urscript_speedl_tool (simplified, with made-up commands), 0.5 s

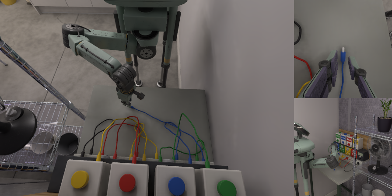R -112 732 350, -7 100 3, 40 0 92, 22. Base. Camera 802, -2 89 45, 100 2 0

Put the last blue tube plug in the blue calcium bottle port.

speedl(in_tool([-0.045, 0.000, 0.069, 0.00, 0.00, 0.00]), a=5)
rq_move(208)
set_base([0.000, 0.000, 0.000])
